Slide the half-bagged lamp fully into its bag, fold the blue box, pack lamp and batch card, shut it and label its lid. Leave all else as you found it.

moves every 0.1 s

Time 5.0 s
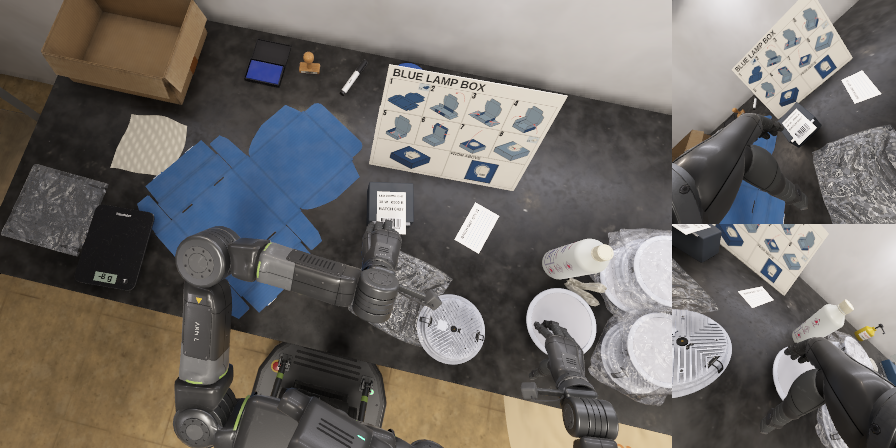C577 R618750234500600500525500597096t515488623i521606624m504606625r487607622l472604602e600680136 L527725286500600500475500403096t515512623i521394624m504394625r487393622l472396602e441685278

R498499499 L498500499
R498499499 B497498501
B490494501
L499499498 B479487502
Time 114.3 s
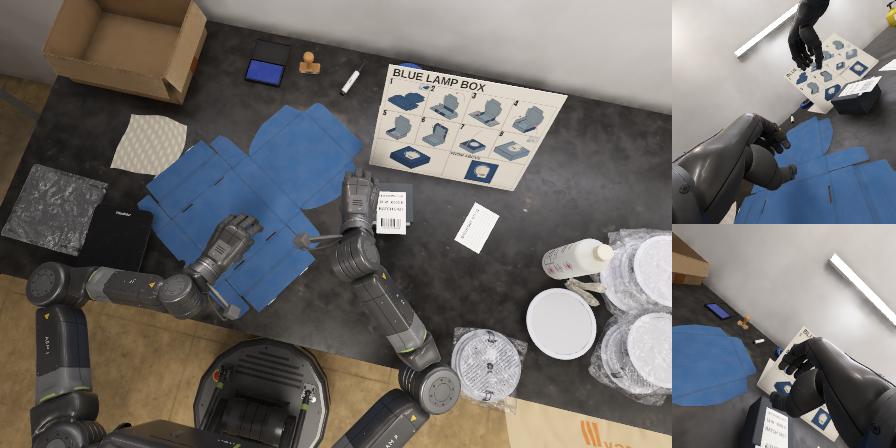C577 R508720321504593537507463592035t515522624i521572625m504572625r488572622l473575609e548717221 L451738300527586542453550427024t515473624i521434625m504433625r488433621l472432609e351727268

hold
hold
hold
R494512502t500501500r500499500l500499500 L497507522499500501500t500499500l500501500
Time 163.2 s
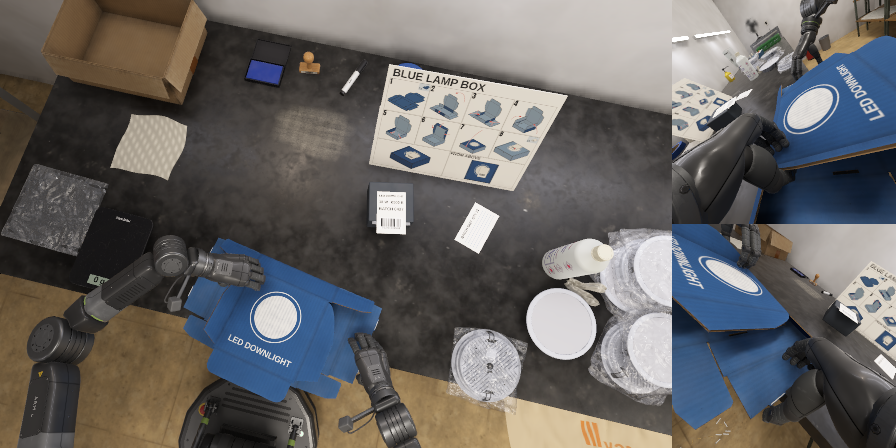C577 R513777227480597509481487597081t516499625i521594625m502595625r487595622l472594607e557716128 L443766272518597485402519506028t516473623i520431624m504429624r488430622l472428609e349734239

Rm503499501 L500510493t500501501i501499501m500500501l500502500
Rm503499501 L500508495t500501501i501498501
Rm503499501 Lt500501500m501499502
Lt500501500i500497500
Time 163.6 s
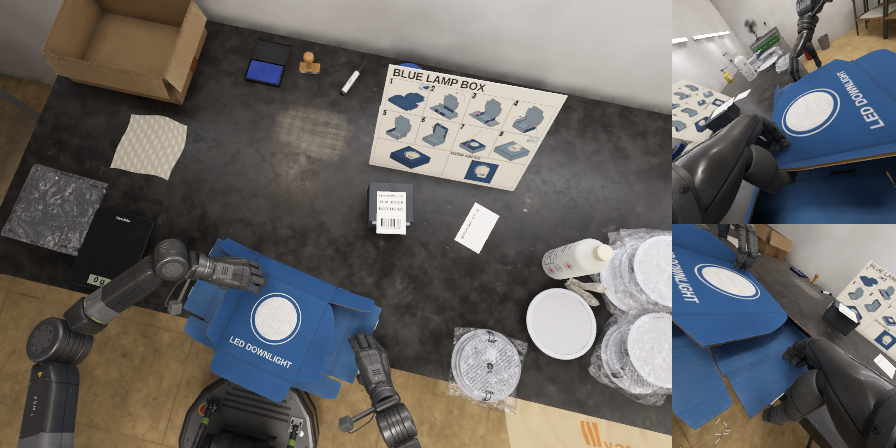C577 R514777227480597509482487597081t516499625i521594625m503595625r487595622l472594607e557716128 L443767271518597486402519507032t515477624i521430625m503430623r487432622l472430609e349735238

Rm503499501
Lt501500500m500498502
Rm502498501
hold
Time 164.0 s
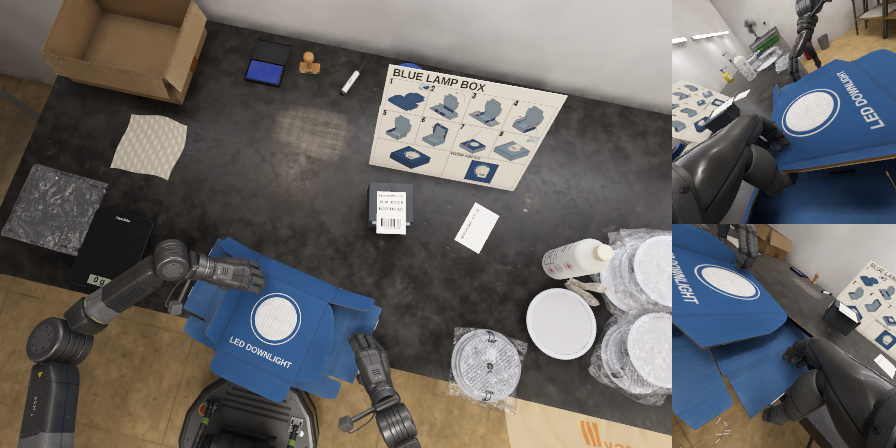C577 R514777227480597509482487597081t516499625i521594625m505595625r487595622l472594607e557716128 L443767271518597486402519507036t515479624i521428625m504430623r487433622l472430609e349735238

Lt500499500
hold
Lt500499500
Rm501497502 Li500499500
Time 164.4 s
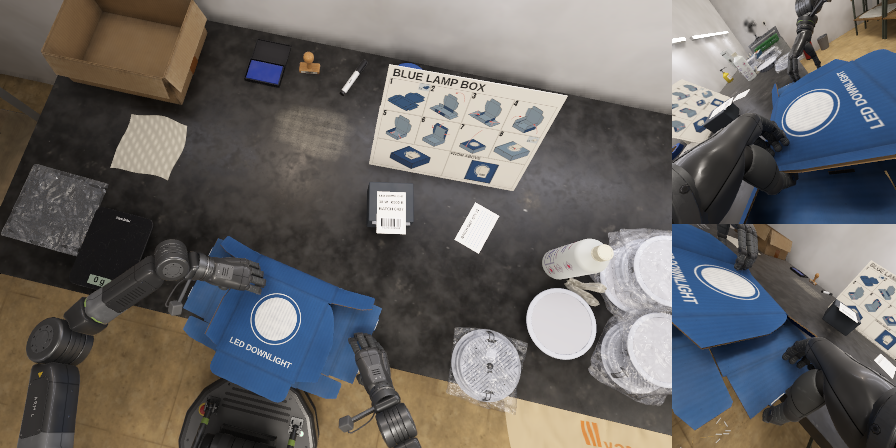C577 R514777227480597509482487597081t516499625i521594625m505595625r487595622l472594607e557716128 L443767271518597486402519507036t514480624i521428625m504430623r487433622l472430609e349735238

hold
Rm500497502
Rm500497501
hold
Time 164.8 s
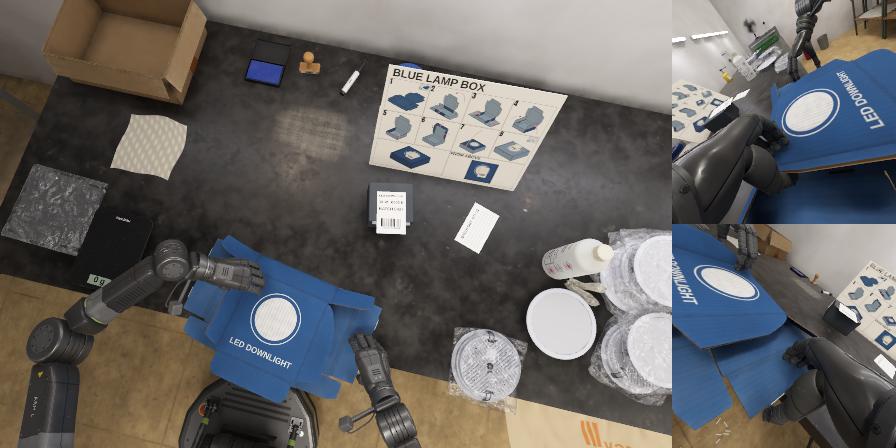C577 R513777227480597509482487597081t516499625i521594625m504595626r487595622l472594607e557716128 L443768271518597486402519507037t514480624i521427625m504430623r487433622l472430609e349735238

Rm501496501
Rm501496501
hold
hold
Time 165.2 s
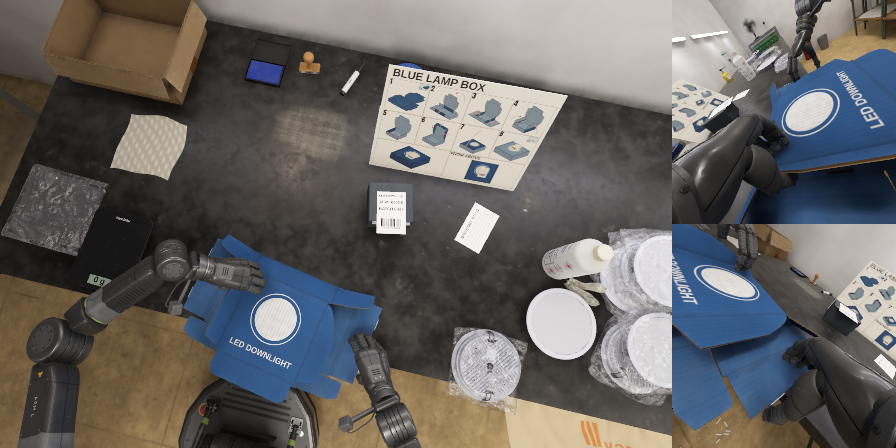C577 R513777227480597509482487597081t516499625i521594625m504595625r487595622l472594607e556716128 L443768271518597486402519507037t514480624i521427625m504430623r487433622l472430609e349735238

hold
hold
L498500501t501500500m500497502r500499500l500499501e501495501
L497495504t501504500i500496500m500493502r500494500l500495501e501492502
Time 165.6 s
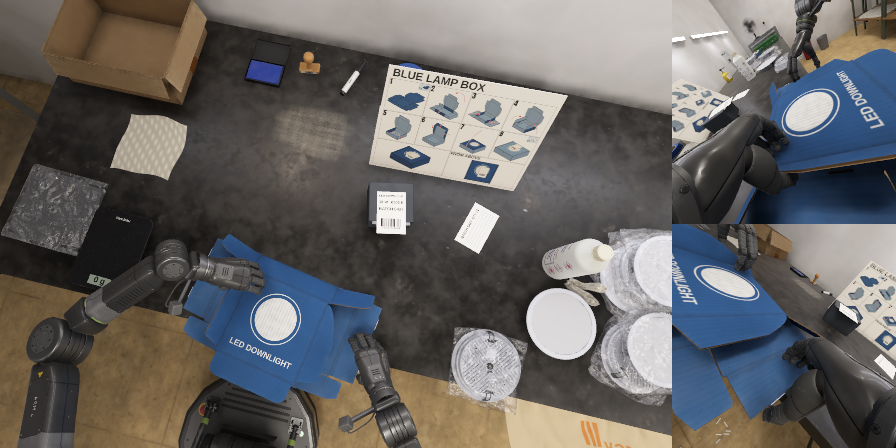C577 R513777227480597509482487597081t516499625i521594625m504595625r487595622l472594607e556716128 L443768271518597485402519507037t514481624i521427625m504430624r487433622l472430609e349735238

L497491506t501508500i500491500m500489502r500486500l500486501
Rm500496501 L497490506t501509500i500490500m500489501r500486500l501487500
L496489506t501507500i500491500m500489500r500488500
L494489507t501505500i500494500m500494500l500495499
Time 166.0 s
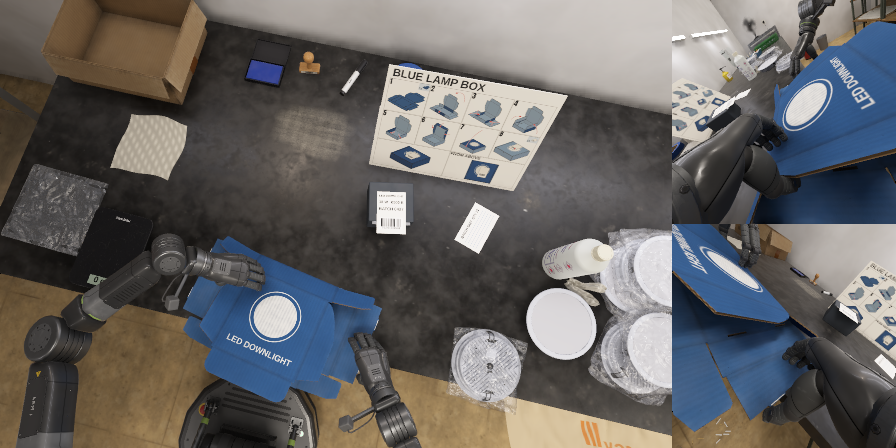C577 R513777227479597509481487597081t516499625i521594625m504594625r487595622l472594607e556716128 L442764273517597485402518507058t514490624i521417625m504417625r487418622l473416610e349732239

L492491508i500496500m500498500
L491492509500501501500t500501500
L492492510500503501500t500499500i500500501
L493491510500507502500i500501501
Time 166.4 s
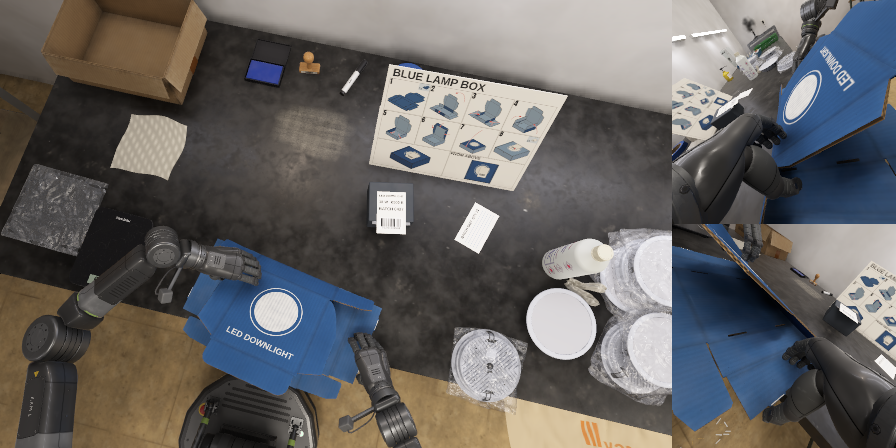C577 R513777227479597509481487597081t516499625i521594625m504595625r487595622l472594607e557716128 L439761276516598484402517509064t515492624i521412625m504415625r487415622l472413609e350730240

L495491510499509502500i500502501
L495491509499510502500t500499500i500503500
L495492507497503496500i500503500
L495494504495495490500
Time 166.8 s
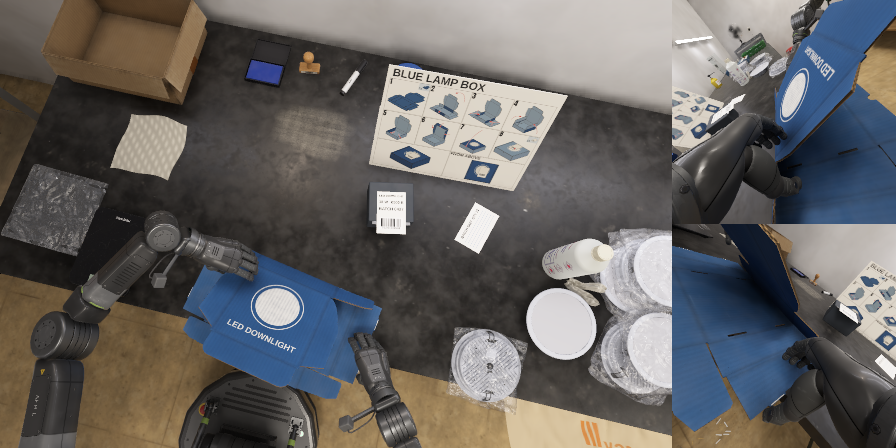C577 R513777227479597509481487597081t516499625i521594625m504595625r487595622l472594607e557716128 L438757280513597481403517519061t515491624i521414626m504415625r487415622l472413609e356727242

Rm500496501 L494496503493489487500i500502500
L495495503493488486500
L496493505493487487500i500502499
L498493506492487487500
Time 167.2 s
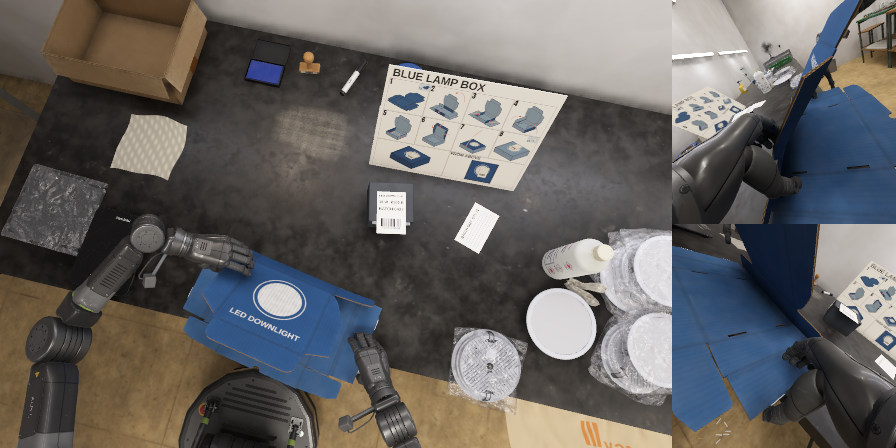C577 R513777227479597509481487597081t516499625i521594625m504594625r487595622l472594607e556716128 L437756281532592476406533503060t515491624i521416626m504415625r487415622l472413609e348734239

L499492507492486488500i500500499e485511493
L501493508491486489500i500499500
L502491512492487490500
L505492516491487491500
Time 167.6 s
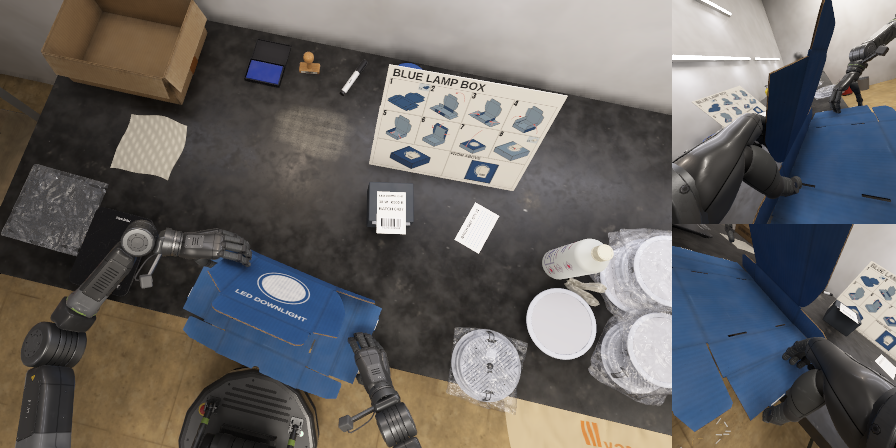C577 R513777227479597509481487597081t516499625i521594625m504594625r487595622l472594607e556716128 L438752285552581474415548479060t515491624i521416625m504415625r487415622l472413609e344738236

L507490522492488493500
Rm501496502 L509491524493490496500
L508494523495492498500
L507498519496494498500
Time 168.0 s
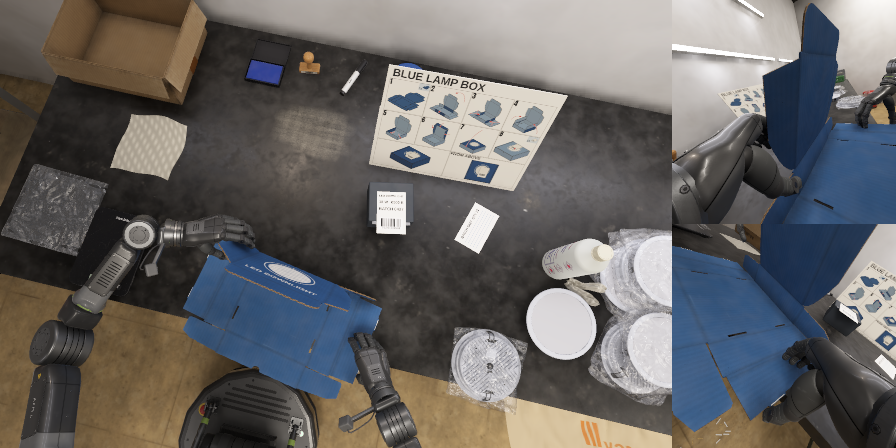C577 R513777227479597509481487597081t516499625i521594625m504594625r487595622l472594607e556716128 L441749294561575474422551463060t515491624i521416625m504415625r487415622l472413609e349738237

L506500517497495498500
L506500517497496499500
L506501517497496499500
L506502517497495499500
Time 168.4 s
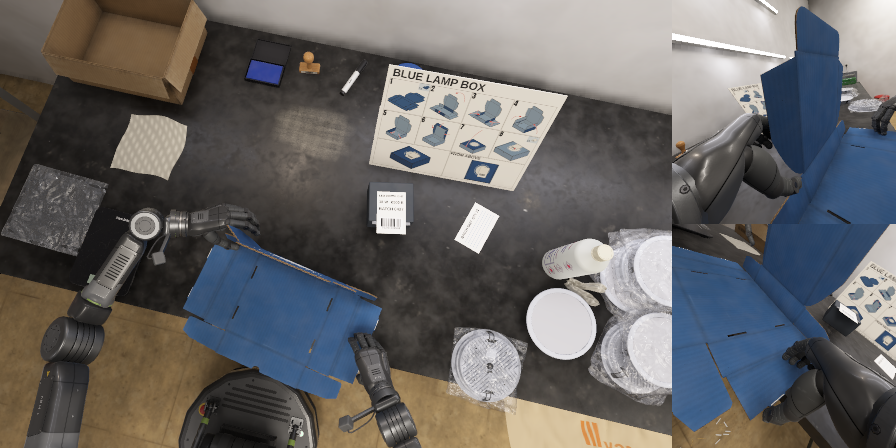C577 R513777227479597509481487597081t516499625i521594625m504594626r487595622l472594607e556716128 L444749301564572475426550456060t515491624i521416625m504415625r487415622l472413609e355737239

L506503516497495499500
Rm500496501 L505504516497495499500
L505505516497496498500
L505506515497496498500
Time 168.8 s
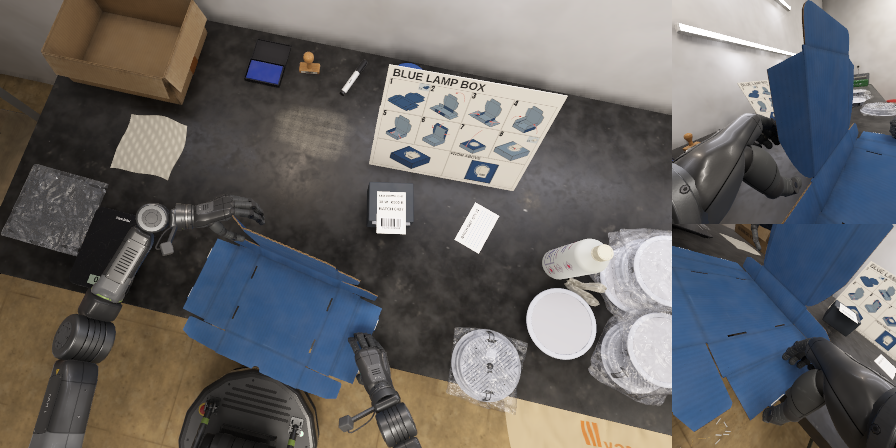C577 R513777227479597509481487597081t516499625i521594625m504594625r487595622l472594607e556716128 L446751307567570476430550449060t515491624i521416625m504415625r487415622l472413609e362735240

L506507515497495498500
L505507514497495499500
L503504510
hold
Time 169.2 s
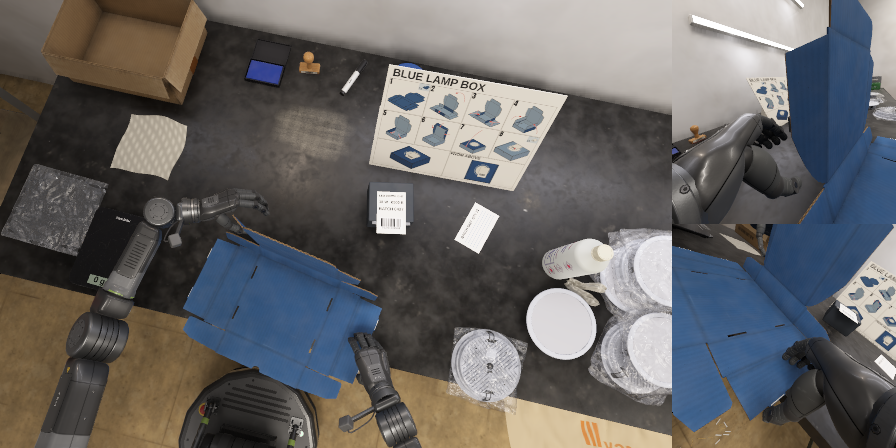C577 R513777227479597509481487597080t516499625i521594625m504594625r487595622l472594607e556716128 L449753313570568476433549443060t515491624i521416625m504415625r487415622l472413609e371732241

Rm500497501
hold
hold
R495487498t499504500i500494500m500493500r500495500l500494502 L478496504t500495500i500506500m500505500r500505500l500505500
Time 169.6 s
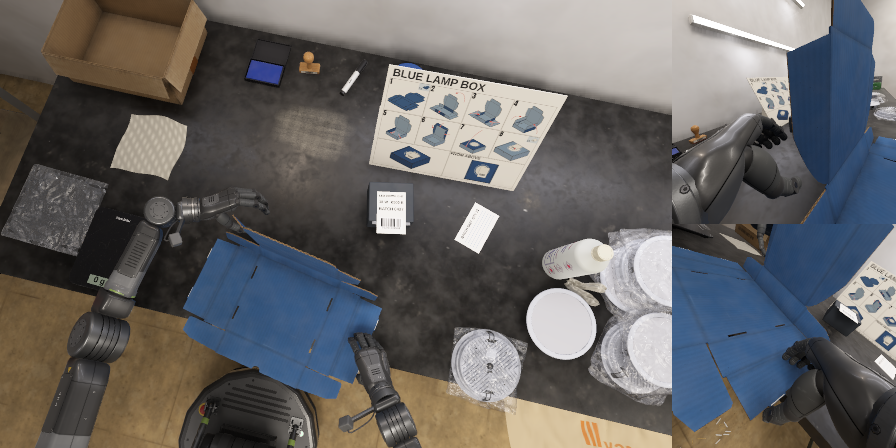C577 R513777227479597509481487597081t516499625i521594625m504594625r487595622l472594607e556716128 L449753313569568477433549443060t515491624i521416625m504415625r487415622l472413609e371732241

R491470501498499499500t499509500i500488500m500488500r500490500l500489502 L457492508
R480462510503499498500t499510500i500488500m500488500r500489500l500488501 L442488506502501502500t500495500m500505500r500505500e461495501
R468469517507498497500t500510500i500488500m500488500r500489500l500492499 L444487497505503505500t500496500i500505500m500505500r500505500l500504500e455496499
R461479523510498496500t500509500i500495500m500495500r500489500e501513529 L451488485508505509500t500496500i500505500m500505500r500505500l500505500e448499494
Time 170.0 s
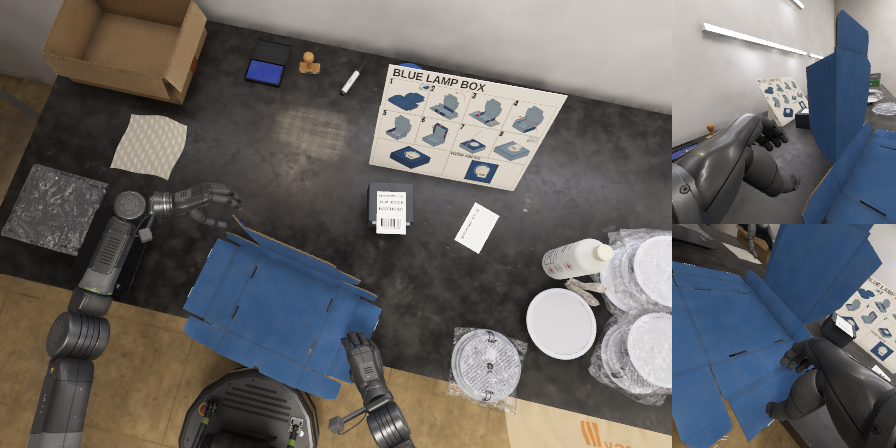C577 R509767229481598510480486597060t515507625i521582625m504582626r487585622l473581611e557717132 L433751315568570478432548445050t515486624i521422625m504420625r487420622l472418609e358731241

R460483525511498496500t500509500i500495500m500495500r500495500l499500499 L459489476511507511500t500496500m500505500r500506500
R459485525512498496500t500498500i500499500m500499500r500495500l499498500 L465491470512508513500t500496500i500504500m500505500r500506500l500504500
R459486525512498496500t501505499i500494499m500495499 L469493469512508513500t500496500i500504500m500505500r500506500l500505500
R459486525512498496500t500501500i500498500m500498500l500498500 L479493469512508513500t500496500i500504500m500505500r500506500
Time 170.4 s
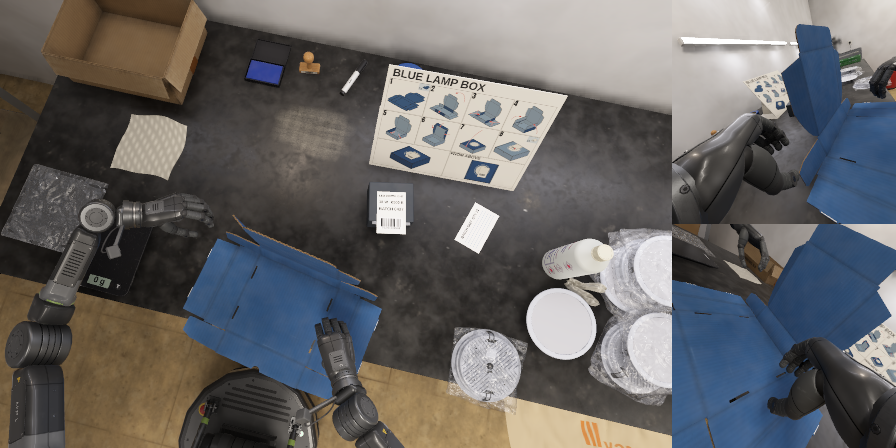C577 R491760241486595526476471593048t515513625i521576625m504576625r487576622l472578609e556724146 L415747305552584484419543460038t515481624i521428625m504428625r487428622l472425609e338731236

R461487523511498496500t500505500i500498500m500498500 L491496469512508514500t500496500i500504500m500505500r500506500l500505500
R474491515t500507499i500497500m500498500 L510498470512508514500t500496500i500504500m500505500r500506500l500505500e485489496
R490496506504499499500t501516497i500491499m500495499 L525500471512508513500t500496500i500504500m500505500r500506500l500505500
Rt500501500i500501500m500501500 L538502471512508513500t499496500i500504500m500505500r500506500l500505500
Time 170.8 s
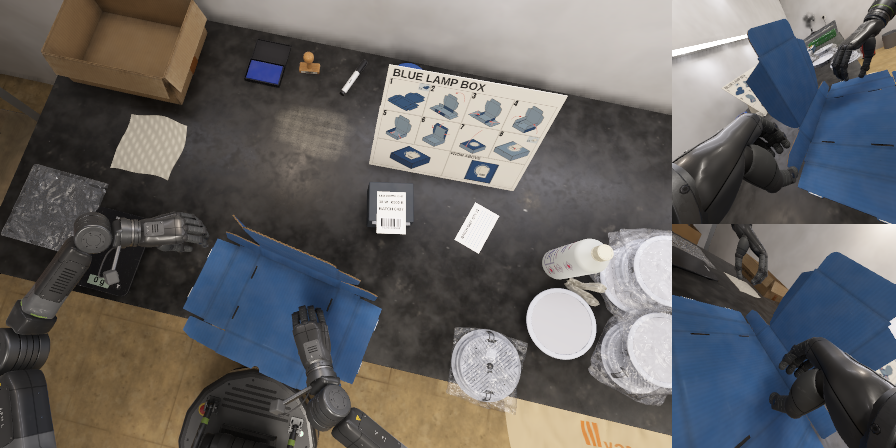C577 R480757248489593536473463589034t515523624i521571625m504573625r487575622l472577609e552730158 L416747294534594495409532475028t516476624i521433625m504434625r487436622l472431609e330727234

Ri500503500m500502500 L542503472512507513500t499496500i500504500m500505500r500506500l500505500
Ri500505501 L529502481508505508500t500495500i500504500m500505500r500506500l500506500
L512500492504502503500t500495500i500504500m500505500r500506500l500506500
Lt500495500i500504500m500505500r500506499l500506500
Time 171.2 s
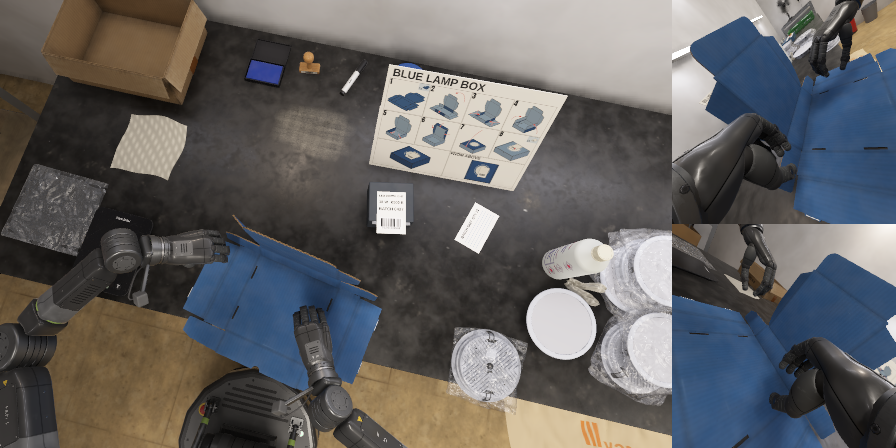C577 R481757248489592536473462588039t515520625i521574625m504574625r487575622l472577609e553730157 L427748287522597504404523485017t515471624i521438625m504440625r487443622l472438609e335725237

Lt500495500i500504500m500505500r500506499l501506500
Lt500495500i500504500m500505500l501506500
Lt500495500i500504500m500505500l500506500
Lt500495500i500504500m500505500
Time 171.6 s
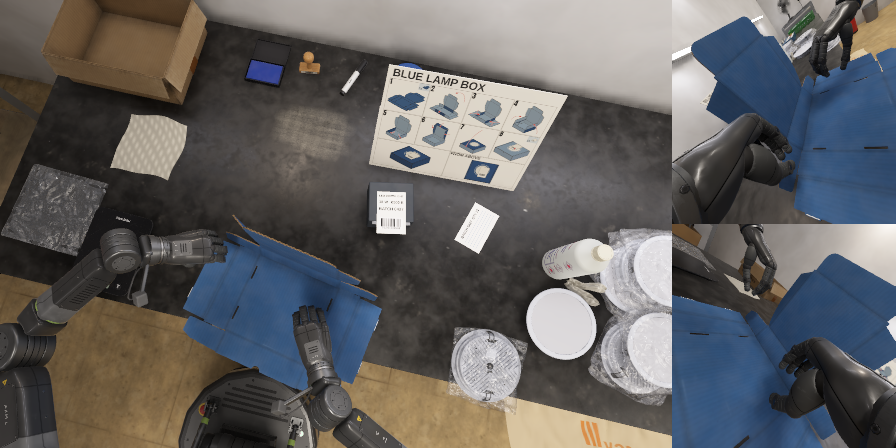C577 R481757248489592536473462588040t515520625i521574626m504574625r487575622l472577609e552730157 L427748287523597504404523485006t515465624i521442625m504446626r487449621l472445609e335725237

Lt500495500i500505500
Lt500495500i500505500 B497497500
Lt500495500i500505500 B489489500
Lt500496499i500502499m500501499 B478477501
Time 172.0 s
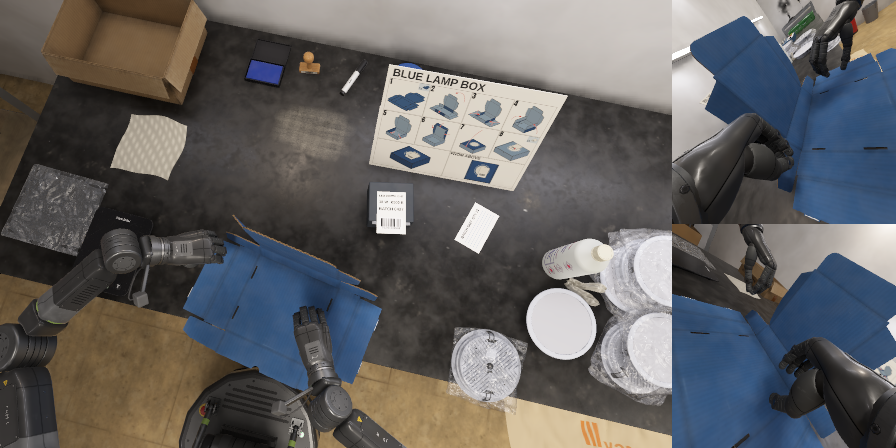C577 R481757247489593536472463589040t515520625i521574626m504574625r487575622l472577609e554730155 L428749286523597503404523484000t515460625i521447626m504449626r487449621l472448609e336725235

Lt501487495i500507497m500504498 B468466501
L504496494t502477490i499512495m500506497 B462460501
R502499497 Lt502485494i499508497m500504498 B461460501
Lt501496499i499504499m500501500 B467466501
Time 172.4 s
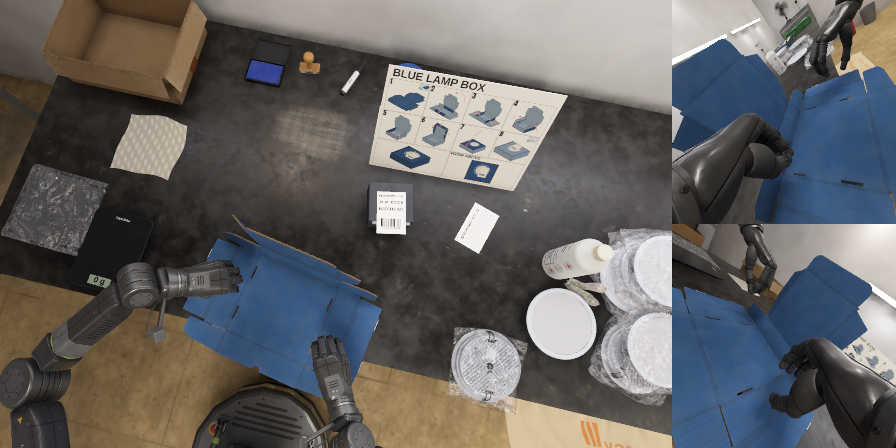C577 R493756228488592537473462588040t515520625i521574626m504574625r487575622l472577609e565730138 L440748267522597504404523485000t515455623i521448626m504451625r487449621l472448609e347725217

Lt501499500i500503499m501500500 B476475501
Lt500499499i500502499 B489487501
hold
Lt500498499i500502499
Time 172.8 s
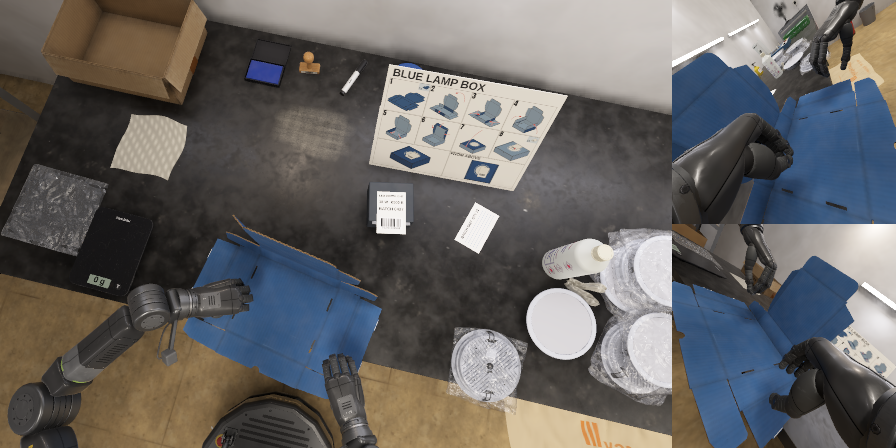C577 R498756221488592536472462588040t515520625i521574626m504574625r487575622l472577609e570730132 L444748260523597504404523484000t515458624i521447625m505450625r487449621l472448609e352725209

hold
hold
hold
hold
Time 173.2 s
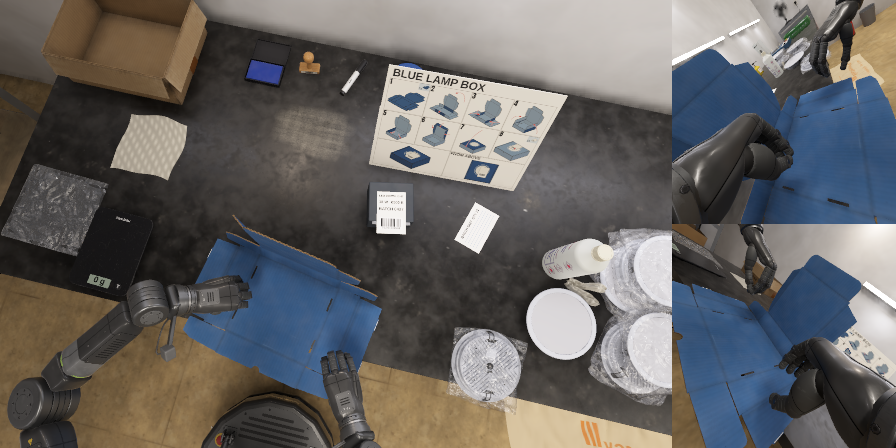C577 R498757222488592536472462588040t515520625i521574626m504574625r487575622l472577609e570730131 L444748261523597504404523484000t515458624i521448625m505450625r487449621l472448609e352725210

hold
Lt501497499i499503499
hold
hold
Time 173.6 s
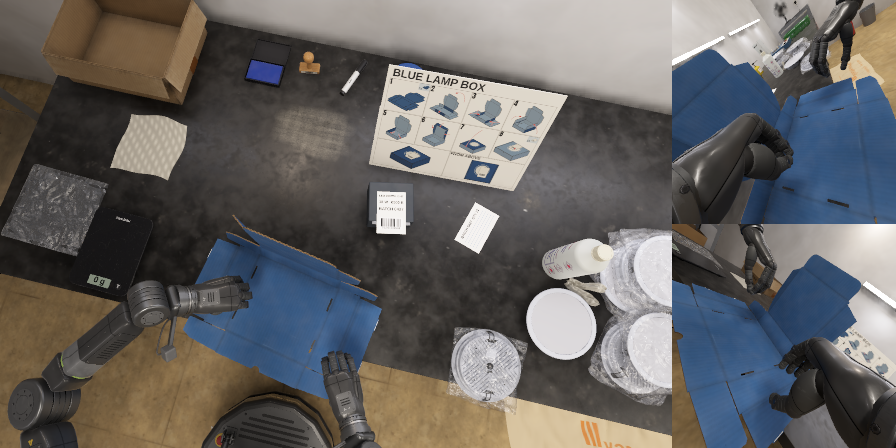C577 R498757222488593536472462588040t515520625i521574626m504574625r487575622l472577609e570730131 L444749261523597504404523484000t515458624i521448625m505450625r487449621l472448609e352725210

R478504494504503500500 L512517500i500503499
R457510490508505501500 L525535501
R442513487511507502500 L534549501
R443512489511508503500 L531546503
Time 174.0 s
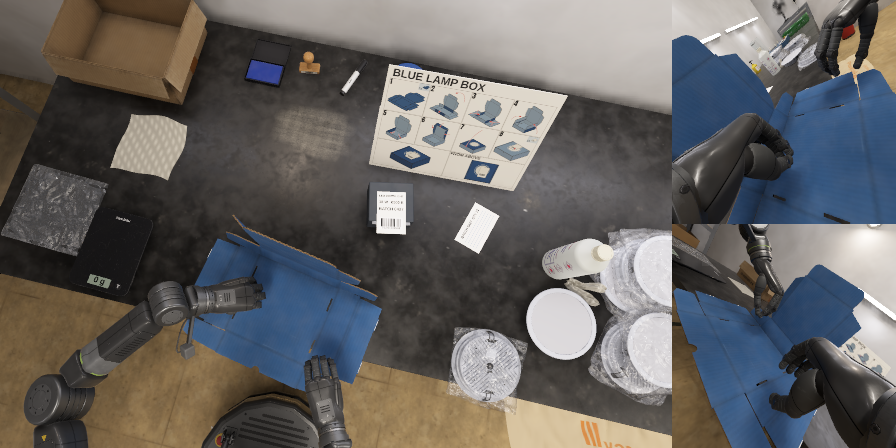C577 R485760219490589544477454586040t515520625i521574626m504574625r487575622l472577609e564741139 L452760262523597503404523484000t515458624i521448625m505450625r487449621l472448609e358731211

R442511487511507503500e454555532 L524544501
R444513487511507502500e449553527 L515541500
R448519489510506501500e448549517 L507533499
R456527494508506501500e454542506 L502524500500500500500
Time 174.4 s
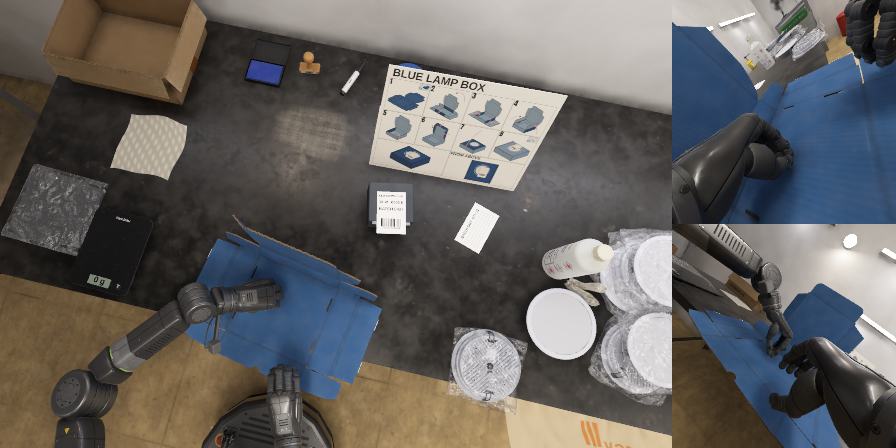C577 R463766215491581557488442581040t515520625i521574626m504575625r487575622l472577609e545762149 L459776262523597504404523484000t515457623i521447625m505450625r487449621l472448609e365738211

R474533504505503501500e473526497 L499514499t500494498i500505498m500502499
R492534515e492511494 L500514499t501484494i499511496m500505498
R505527521 L501513499t503476488i499517493m500508496
R508514518500500500500
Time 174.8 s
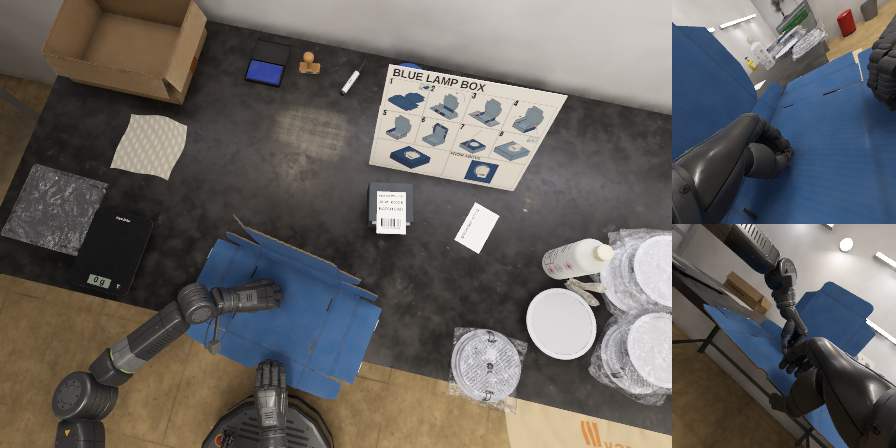C577 R456778219492579561490438578040t515520625i521574626m504575625r487575622l472577609e538769147 L459776262524597504404524484000t515453622i524448626m504451624r487449621l472448609e365739210

R506497511499500500500 Li496515493
R502483504497500499500 Lt502487493i494509496
R500475502496500499500 Lm500502499
R500474504496500499500e500488518 L496512501500500502500i495508496
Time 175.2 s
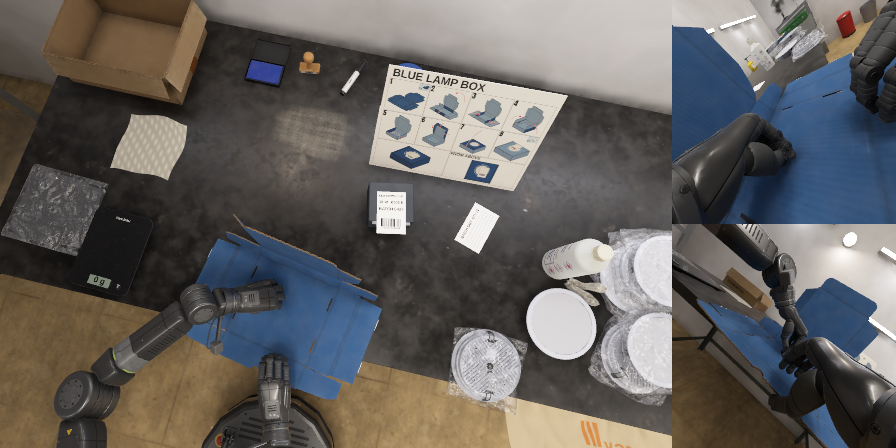C577 R458774221493581559490441580043t515517625i521574626m504575625r487575622l472577609e538767150 L460776262524597504404524484000t515442618i524453624m504455622r487449621l472448609e366739210

R502475508496500500500e500485519 L496512501i496510495
R504475512495500500500t499505499 Lm501502499
R506478517495500500500t499508499
R508481521494500499500t499510499 Lt503497499i499507497m501500501
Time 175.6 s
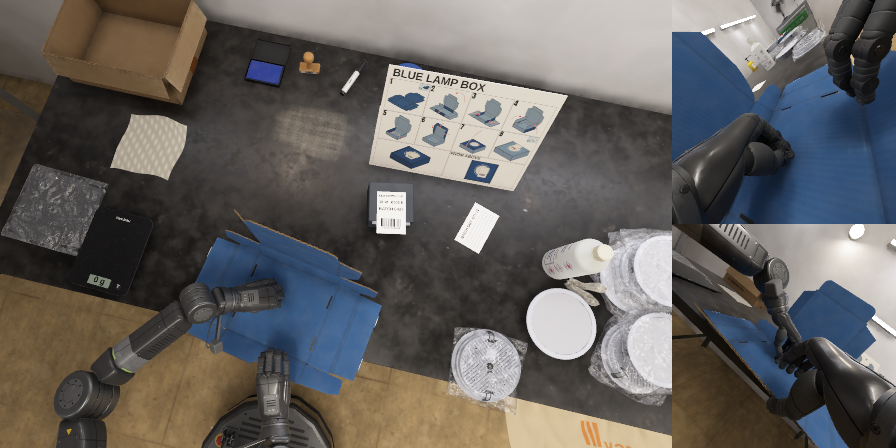C577 R459766225493584553490446584047t516513625i521574626m504575625r487575622l472577609e538761157 L460777262524597504404524484000t515442618i522452624m504456622r487449621l472448609e365739210

R510486525494500499500t498511499 Lt501505502i499502499m500497502
R512492528493500499500t498512498 Lt499513505i500498501m499495503
R513499529493500499500t498513498 Lt498513504i500498502m499494503
R512506529494500499500t498513498e503488509 Lt498513504i501498502
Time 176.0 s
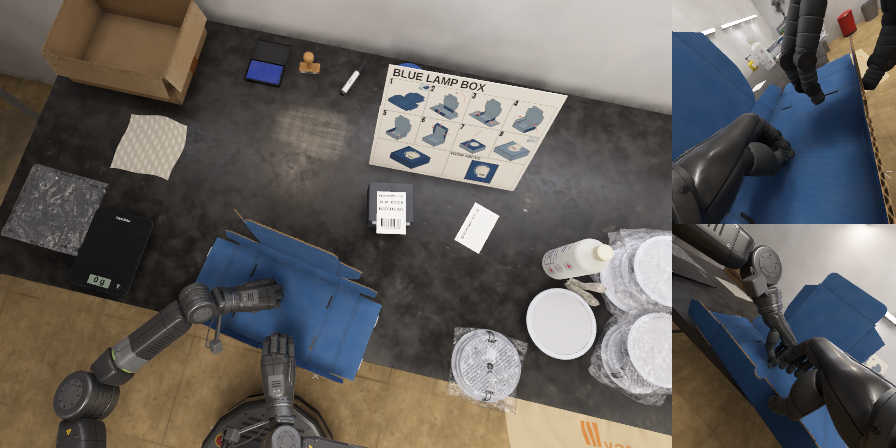C577 R463763234494589546489454588042t515517624i521574626m504575625r487575622l472577609e539755162 L460776263524597504404524484000t515443618i522452624m504456622r487449621l472448609e365739210

R511513527494500499500 L498512498t498513503i501497501
R510518524494500499500t499509499 Li501497501
R507514516 Lt497511503i501497501
R503507506 Lt497510503i502497501
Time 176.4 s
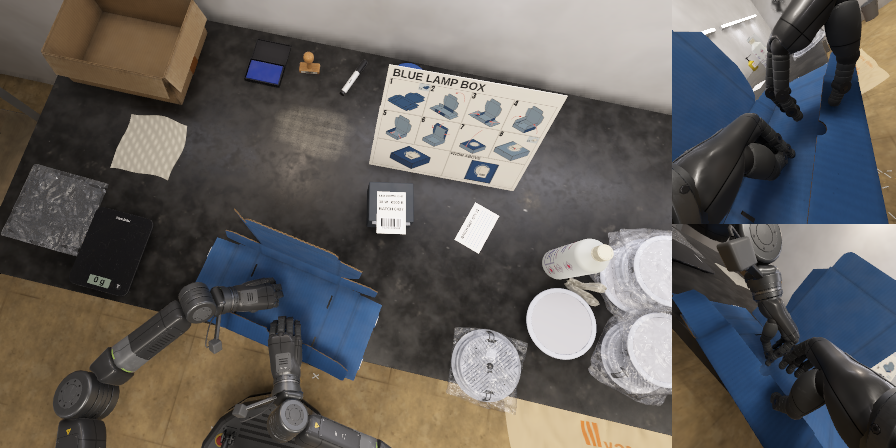C577 R466767242495592539488461591039t514521624i521574626m504575625r487575622l472577609e539753165 L459777263524597504404524484000t514447617i523452625m504457621r487449621l472448609e365739210

R500499496502501500500t500507500 Li502496501
R497494490504501500500t500506500 Lt496511502i502496501
R494490484505500501500 Li502495501m499493504
R493491480505500501500t500503500 Lt495511502i503495501
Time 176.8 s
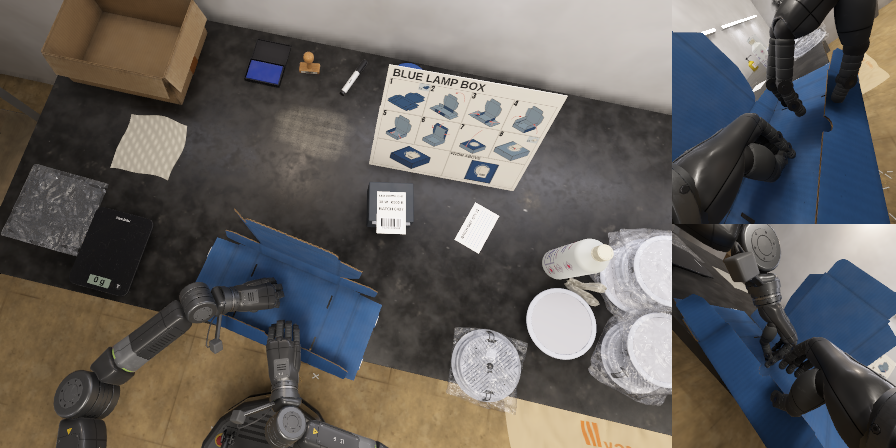C577 R465764239495590542489457590036t514524624i521574626m504575625r487575622l472577609e539754164 L460776263524597504404524484000t515447616i524453624m504456622r487449621l472448609e365739210

R492494478505500500500t500501500 Lm498493504
R492498478506500500500e500507493 Li503494502
R491502477505500500500t500499500e500508492
R492504478504500501500t500498500
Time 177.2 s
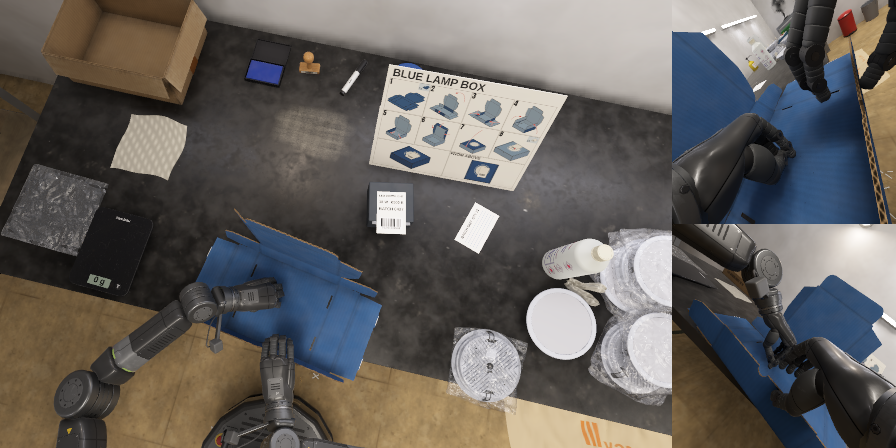C577 R462763231494587549489451586035t515524624i521574626m504575625r487575622l472577609e539757161 L460777263524597504404524484000t514448615i525452624m504456622r487449621l472448609e365739210

R494503485503500501500t500497500
Rt500496500
hold
hold
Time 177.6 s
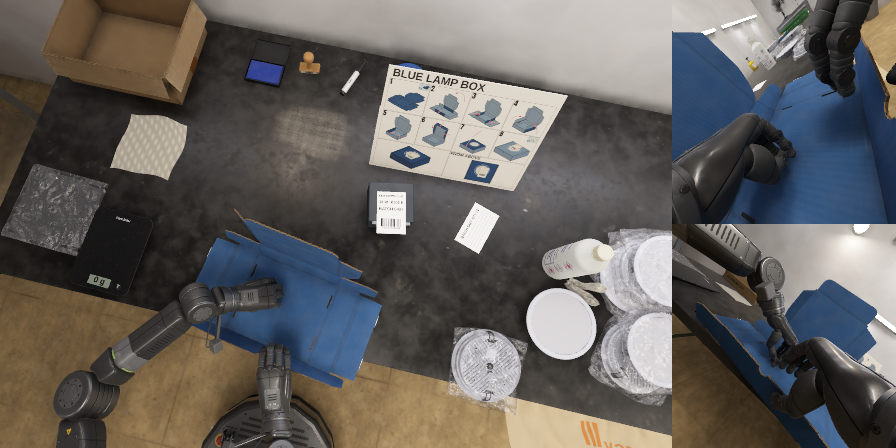C577 R460763227493586551490448585039t515520624i521574626m504575625r487575622l472577609e539759160 L460776263524597505404524484000t514448615i525452624m504455622r487449621l472448609e365739210

Li502495502
hold
hold
R501500500
Lm499495503
hold
R500500500
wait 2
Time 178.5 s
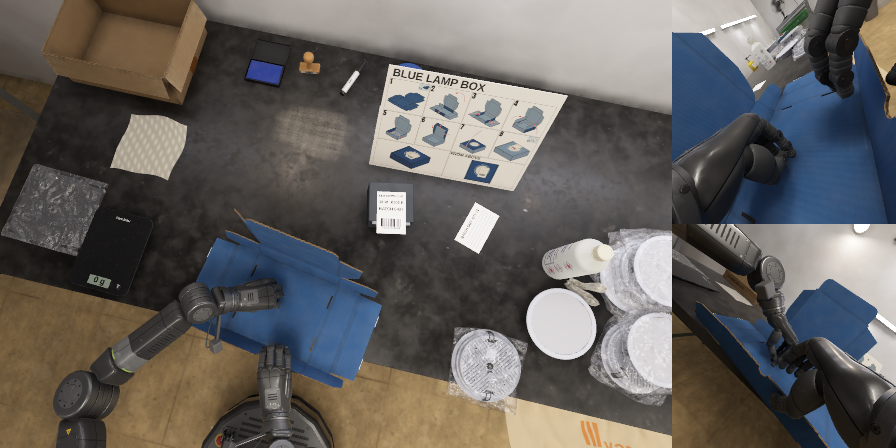C577 R460764227493586551490449585040t515520624i521574626m504575625r487575622l472577609e539759159 L460776263524597504404524484000t514449615i525452625m503455623r487449621l472448609e365739210

R500503501497507500500t500505500i500494500m500495500r500494500l500495500
R499507502494513500500
R498509502492517501500i500494500r500494500l500495500
R498508501492518501500t500504500i500494500m500495500r500494499l500495500
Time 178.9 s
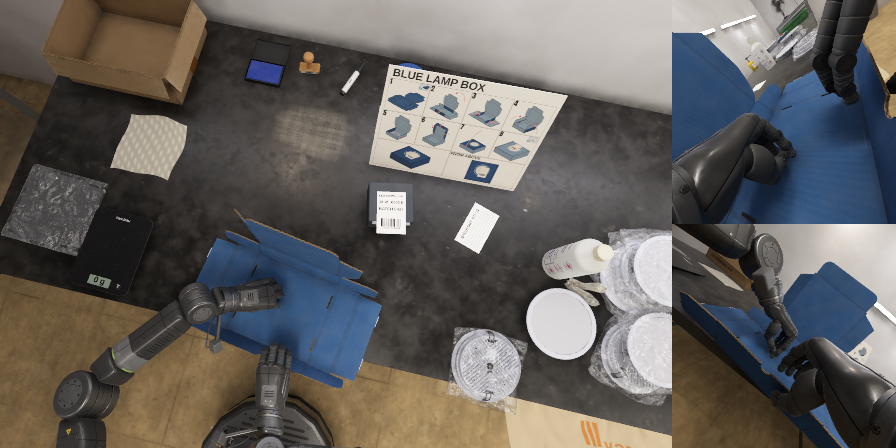C577 R460767228501590545505455589029t515524624i521568626m504570625r487569622l472572609e532762163 L460776263524597504404524484000t514449615i525452625m503455623r487449621l472448609e365739210

R499508501493518501500t500504500i500494500m500495500r500494500l500495500
R499509502493518500500i500494500r500494500l500495500e472504514
R500509502492518500500t500504500i500494500m500495500r500495500l500495500
R499508502493516501500t500504500i500494500m500495500r500494500l500495500 Lt495509503
